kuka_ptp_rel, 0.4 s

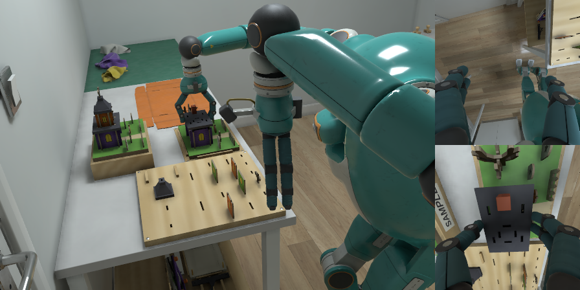R joints 80 79 -53 96 -89 92 22, 514 -351 89, 1 1 -100, -97 -24 -1, 79, tips 0 -50 146, 12 46 147, -12 47 147. L joints 91 101 -34 127 -57 107 -32, 329 308 272, 0 0 -100, 0 -100 0, 126, tips 0 75 145, 12 -74 147, -12 -74 147. Torso joints 426. Base. Camera 392 857 631, 4 -88 -48, -100 -1 -7

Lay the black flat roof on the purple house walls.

R: PTP_REL {A1 -0.48, A2 -0.06, A3 -0.07, A4 -0.16, A5 0.01, A6 -0.45, A7 0.05}
R: GRIP(64.0)
